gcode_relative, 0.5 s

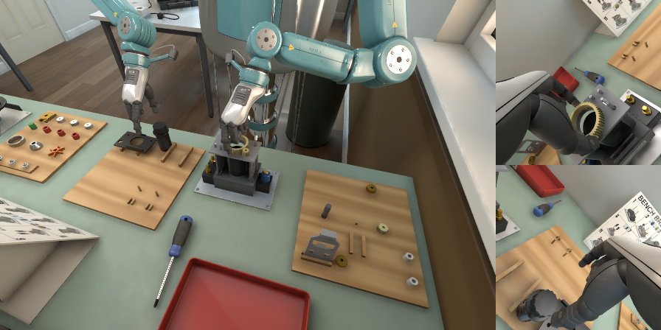R 440 -139 144, 0 0 -100, 95 31 0, 57, tips 15 -2 124, 15 96 125, 6 44 74. L 411 137 165, -1 1 -100, -100 -5 0, 35, tips 14 -13 124, 15 -81 126, 6 -44 66. Base. Camera 785 376 567, -59 -33 -74, -49 87 1

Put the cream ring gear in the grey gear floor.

T2 G91 G1 X0.0 Y0.0 Z0.0 A0.0 B0.0 C0.0 S39.4
T2 M100 (thumb) -0.5 7.6 0.1
T2 M100 (index) -0.4 -9.0 0.2
